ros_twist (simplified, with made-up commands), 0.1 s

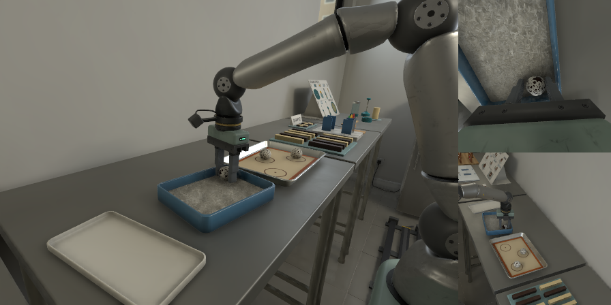R 505 108 936, 0 1 -100, 97 -26 0, 45. Base. Camera 148 576 1183, 57 -76 -30, -79 -61 4

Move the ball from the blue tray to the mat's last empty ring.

twist: {linear: {x: -0.155, y: 0.032, z: -0.002}, angular: {x: 0.02, y: 0.01, z: 0.03}}
gripper: {position: 0.044}
cmd_vel: {linear: {x: 0.000, y: 0.000}, angular: {z: 0.00}}
